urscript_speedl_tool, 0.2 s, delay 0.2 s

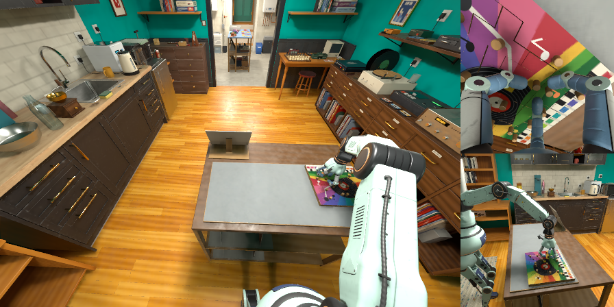R 543 722 505, -1 100 1, -4 -1 100, 34, tips 0 -25 132, 22 13 133, -21 12 132. Base. Camera 1563, 0 72 70, 100 0 0

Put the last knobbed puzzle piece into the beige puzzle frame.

speedl(in_tool([0.018, -0.058, -0.232, 0.00, 0.00, 0.00]), a=5)
rq_move(195)
set_thumb([0.000, 0.000, 0.000])
set_index([0.000, 0.000, 0.000])
set_middle([0.000, 0.000, 0.000])
set_base([0.000, 0.000, 0.00])
